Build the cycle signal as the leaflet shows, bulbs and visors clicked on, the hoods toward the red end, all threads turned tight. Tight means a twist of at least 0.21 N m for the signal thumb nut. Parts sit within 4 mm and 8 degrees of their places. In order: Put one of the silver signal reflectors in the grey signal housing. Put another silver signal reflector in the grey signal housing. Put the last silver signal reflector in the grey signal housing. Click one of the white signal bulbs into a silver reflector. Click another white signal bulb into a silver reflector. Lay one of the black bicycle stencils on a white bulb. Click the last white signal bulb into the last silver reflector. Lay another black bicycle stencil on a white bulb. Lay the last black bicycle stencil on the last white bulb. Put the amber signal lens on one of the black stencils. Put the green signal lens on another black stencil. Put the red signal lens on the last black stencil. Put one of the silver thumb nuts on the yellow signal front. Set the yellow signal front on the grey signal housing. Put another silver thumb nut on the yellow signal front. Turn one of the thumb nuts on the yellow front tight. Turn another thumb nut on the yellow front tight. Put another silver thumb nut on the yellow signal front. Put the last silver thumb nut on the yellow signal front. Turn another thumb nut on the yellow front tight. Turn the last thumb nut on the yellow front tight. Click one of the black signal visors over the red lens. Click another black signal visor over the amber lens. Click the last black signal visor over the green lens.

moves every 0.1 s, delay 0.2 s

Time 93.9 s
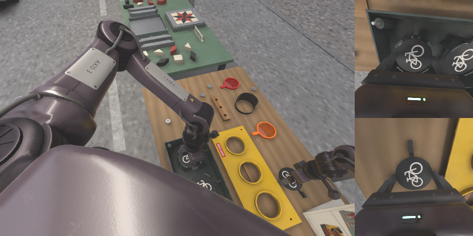C558 R626685284500600499406500466099e618572224 L513667305499600500527500404099e461556338

hold
hold
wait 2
L499500499500500500511
hold
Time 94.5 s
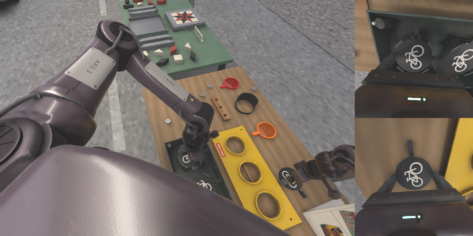C558 R626685284500600499406500466099e618572224 L513667305499600500527500404099e460556338

hold
hold
hold
hold
R498498499 L498499500
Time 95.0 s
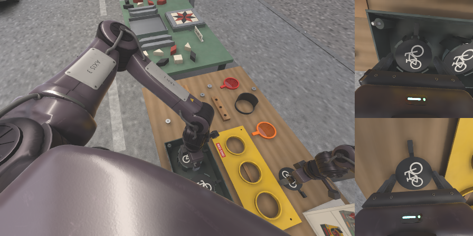C558 R626685284500600499406500466099e618572224 L513667305499600500527500404110e461556338

R496486499500498500500 L497490501
R492472499500494500500 L495478504
R477468498500481500500 L485475514
R460473497500465500500 L472479526500500499500
R450480497500457500500 L465485534
